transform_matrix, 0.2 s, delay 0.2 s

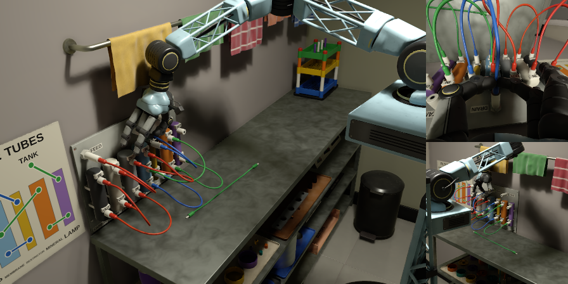R 719 480 294, 18 14 -97, -11 99 13, 0, tips 0 -14 158, 30 95 176, 0 9 161, -30 94 176. Base. Camera -221 1161 867, 62 -64 -46, -73 -68 -4
matrix: -0.978 -0.107 0.176 0.719 -0.082 0.986 0.144 0.480 -0.190 0.127 -0.974 0.294; gripper: 0.000; thumb: 0.000 -0.014 0.158; index: 0.030 0.095 0.176; middle: 0.000 0.009 0.161; ring: -0.030 0.094 0.176
base: 0.000 0.000 0.000

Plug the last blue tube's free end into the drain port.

matrix: -0.979 -0.099 0.178 0.720 -0.074 0.987 0.143 0.480 -0.189 0.127 -0.974 0.295; gripper: 0.010; thumb: 0.000 -0.020 0.158; index: 0.030 0.120 0.161; middle: 0.000 0.017 0.160; ring: -0.030 0.119 0.161
